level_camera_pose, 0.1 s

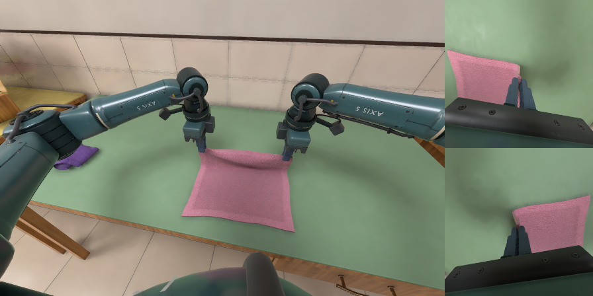R 193 353 380, 3 99 10, -16 11 -98, 3. L -65 352 420, 3 99 10, 19 -11 98, 6. Base. Camera 1275, 0 65 76, 100 0 0
R548588345503599510484511402003 L484588355503599510519489598006 B500500500

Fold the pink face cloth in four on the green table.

R546587335503599516484516403000 L482587345504599515519485597007
